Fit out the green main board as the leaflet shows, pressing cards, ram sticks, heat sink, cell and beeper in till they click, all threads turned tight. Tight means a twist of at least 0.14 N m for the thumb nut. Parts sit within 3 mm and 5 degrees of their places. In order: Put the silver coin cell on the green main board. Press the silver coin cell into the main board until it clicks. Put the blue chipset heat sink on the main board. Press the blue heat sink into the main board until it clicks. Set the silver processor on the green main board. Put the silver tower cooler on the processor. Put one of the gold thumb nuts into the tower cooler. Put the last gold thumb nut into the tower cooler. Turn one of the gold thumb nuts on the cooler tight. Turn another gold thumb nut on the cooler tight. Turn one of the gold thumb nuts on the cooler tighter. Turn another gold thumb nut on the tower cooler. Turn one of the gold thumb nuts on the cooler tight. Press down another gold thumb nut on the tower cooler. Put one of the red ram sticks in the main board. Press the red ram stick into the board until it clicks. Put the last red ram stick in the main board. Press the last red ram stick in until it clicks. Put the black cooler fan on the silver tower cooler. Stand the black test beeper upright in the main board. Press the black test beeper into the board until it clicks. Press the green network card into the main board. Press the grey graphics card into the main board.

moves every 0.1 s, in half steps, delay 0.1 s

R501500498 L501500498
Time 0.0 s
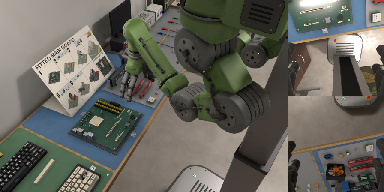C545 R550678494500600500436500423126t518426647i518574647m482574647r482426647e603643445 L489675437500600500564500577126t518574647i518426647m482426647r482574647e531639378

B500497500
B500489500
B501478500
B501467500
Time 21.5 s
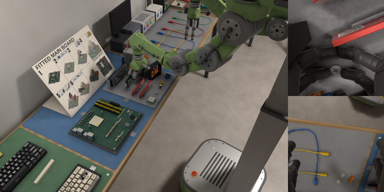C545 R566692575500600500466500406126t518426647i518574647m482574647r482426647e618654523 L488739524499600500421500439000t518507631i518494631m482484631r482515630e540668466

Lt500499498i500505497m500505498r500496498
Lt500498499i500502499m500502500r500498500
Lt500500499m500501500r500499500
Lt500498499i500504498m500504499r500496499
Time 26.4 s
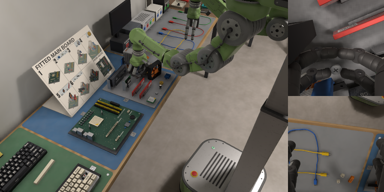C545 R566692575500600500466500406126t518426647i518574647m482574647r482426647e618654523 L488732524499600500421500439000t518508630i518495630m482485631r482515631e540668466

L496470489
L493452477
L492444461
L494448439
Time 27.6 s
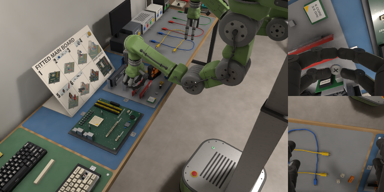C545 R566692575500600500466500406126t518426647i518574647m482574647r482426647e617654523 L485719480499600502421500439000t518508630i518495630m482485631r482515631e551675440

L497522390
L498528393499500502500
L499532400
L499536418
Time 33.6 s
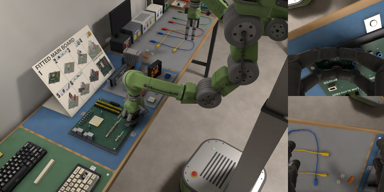C545 R566692575500600500466500406126t518426647i518574647m482574647r482426647e617655523 L484736446499600501421499438000t518508630i518495630m482495629r482507630e560680430

L516458523499498497500t500502501i500496500m500496501r500502501
L527456542500494500500t500505501i500492500m500493500r500507500
L540464559500490500500t500503501i500494500m500495500r500505500
L549472574501488498500t500505500i500493500m500493500r500507500
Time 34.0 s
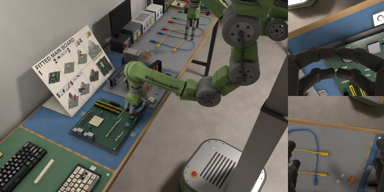C545 R566692575500600500466500406126t518426647i518574647m482574647r482426647e617654523 L490727457499600500425500434007t518512631i518489630m482489630r482512631e562679431

L553480583501488498500t500502500i500497500m500497500r500503500
L557484589501486498500t500505500i500494500m500494500r500505500
L559488590501486498500t500502500i500497500m500498500r500502500
L561492591501486498500t500505500i500495500m500495500r500505500
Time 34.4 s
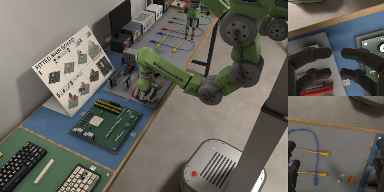C545 R566692575500600500466500406126t518426647i518574647m482574647r482426647e617654523 L501724473500600500431500428016t518516631i518484630m482484630r482516631e565679433

L561494591501486498500t500502500i500498500m500498500r500502500
L561498591503486499500t500505500i500495500m500495500r500505500
L558500592503486499500t500502500i500498500m500498500r500502500
L560504593503486499500t500505500i500495500m500495500r500505500
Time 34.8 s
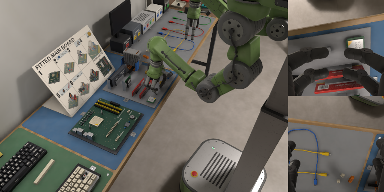C545 R566692575500600500466500406126t518426647i518574647m482574647r482426647e617654523 L515723496499600500440499420024t518520631i518480630m482480631r482520631e564679438

L558508592503486499500t500501500i500498500m500498500r500502500
L557512589503486499500t500505500i500495500m500495500r500505500
L554514586503486499500t500501500i500498500m500498500r500501500
L552518578501488498500t500505500i500495500m500495500r500505500
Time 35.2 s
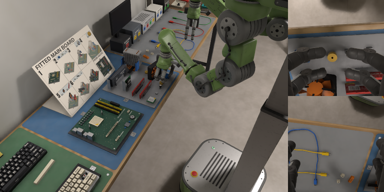C545 R566692575500600500466500406126t518426647i518574647m482574647r482426647e617654523 L526726513500600500448500415032t518524631i518476630m482476631r482524631e563680447

L543520567503490499500
L530518548503492499500
L518514528
L507506512
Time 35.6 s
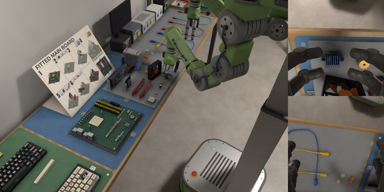C545 R566692575500600500466500406126t518426647i518574647m482574647r482426647e617654523 L533730524500600500453500412038t518527631i518473631m482473631r482527631e563679454

L502502501
hold
hold
hold
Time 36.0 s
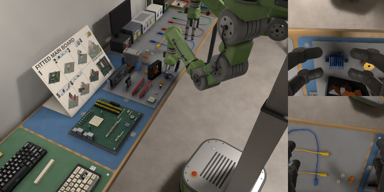C545 R566692575500600500466500406126t518426647i518574647m482574647r482426647e617654523 L533730524500600500453500412039t518527631i518473631m482473631r482527631e563680454

hold
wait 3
L499512497500498500500
L499524497499498502500
L500528496
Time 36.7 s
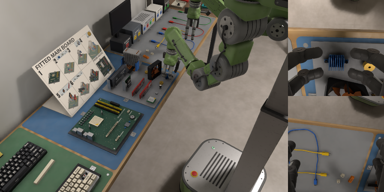C545 R566692575500600500466500406126t518426647i518574647m482574647r482426647e617654523 L533733524500600500453500411039t518527631i518473631m482473631r482527631e563680453

L501524498
L501514498
L501504498
hold
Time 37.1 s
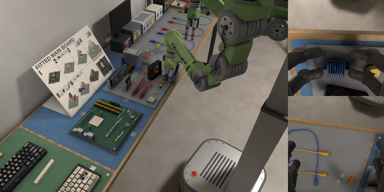C545 R566692575500600500466500406126t518426647i518574647m482574647r482426647e617654523 L533736524499600500453500412039t518527631i518473631m482473631r482527631e563681453

Lt500495500i500503500m500503500r500497500
Lt500493500i500505500m500505500r500495500
Lr500495500
Li500505500m500499500r500495500
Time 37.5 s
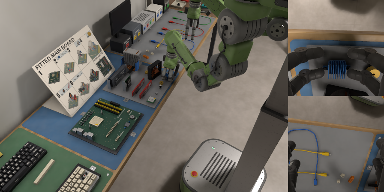C545 R566692575500600500466500406126t518426647i518574647m482574647r482426647e617654523 L533736524499600500453500412028t518521631i518477630m482475631r482524631e563681453

Li500505500r500499500
Li500505500r500500499
Lt500498500i500505500r500501500
Li500505500
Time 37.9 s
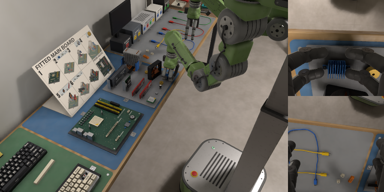C545 R566692575500600500466500406126t518426647i518574647m482574647r482426647e617654523 L533736524499600500453500412022t518520631i518482630m482473631r482523630e563681453

Lt500497500i500505500
Lt500497500i500505500
Li500505500
Lt500498500i500505500
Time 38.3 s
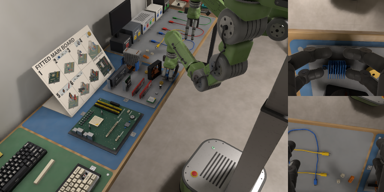C545 R566692575500600500466500406126t518426647i518574647m482574647r482426647e617654523 L533736524499600500453500412013t518517631i518488631m482473631r482523631e563681453

Lt500498500i500505500
Lt500498500i500505500
Lt500498500i500505500
Lt500498500i500504500
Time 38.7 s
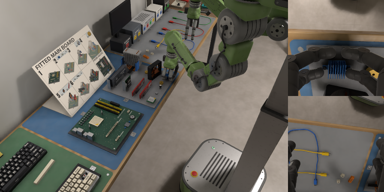C545 R566692575500600500466500406126t518426647i518574647m482574647r482426647e617654523 L533736524499600500453500412005t518514631i518493631m482473631r482523631e563681453

Lt500498500
Lt500498500
Lt500497500
hold
Lt500497500
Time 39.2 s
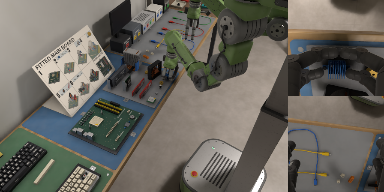C545 R566692575500600500466500406126t518426647i518574647m482574647r482426647e617654523 L533736524499600500453500412000t518511631i518496631m482473631r482523631e563681453

Lt500497500
hold
Lt500497500
hold
Lt500497499
Lt500497499
Lt500497499
Lt500497499
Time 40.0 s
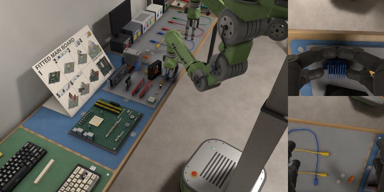C545 R566692575500600500466500406126t518426647i518574647m482574647r482426647e617654523 L533736524499600500453500412000t518507632i518494631m482473631r482523631e563681453

Lt500500498i500505498m500504499r500497499
Li500505497r500496499
hold
Lm500503499
hold
